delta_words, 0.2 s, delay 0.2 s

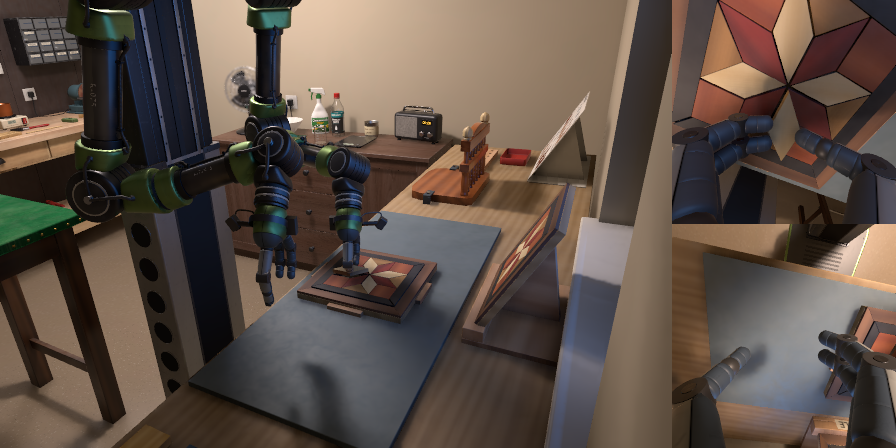R -127 438 757, -1 100 0, 21 0 98, 75, tips 0 -46 145, 12 46 147, -12 46 147. L 8 533 971, 0 100 0, -10 0 -100, 21, tips 0 19 129, 12 -19 130, -12 -19 131. Base. Camera 581, -2 39 92, 100 5 0

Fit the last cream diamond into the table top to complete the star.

R right 0 close 1t500500500i500500500m500500500 L down 2 away 1 ccw 1 close 15t500494497i500503499m500505498 B500500500
